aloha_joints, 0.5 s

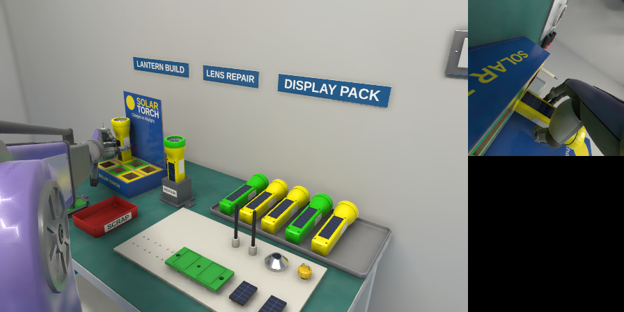R joints -60 72 309 -119 -24 39, 619 770 105, 99 3 -14, -3 100 2, 47, tips 15 16 122, 24 78 123, 7 79 123, -9 31 78, -18 32 69. Torso joints 689. Base. Camera 83 -202 490, 70 61 -37, 67 -75 2
[-1.046, 1.259, 0.309, -2.071, -0.416, 0.674, 0.51, 0.015, 0.016, 0.122, 0.024, 0.078, 0.123, 0.007, 0.079, 0.123, -0.009, 0.031, 0.078, -0.018, 0.032, 0.069, 0.689, 0.000, 0.000, 0.000]

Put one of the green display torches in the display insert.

[-1.097, 1.287, 0.255, -1.849, -0.432, 0.492, 0.51, 0.015, 0.016, 0.122, 0.024, 0.078, 0.123, 0.007, 0.079, 0.123, -0.009, 0.031, 0.078, -0.018, 0.032, 0.071, 0.689, 0.000, 0.000, 0.000]
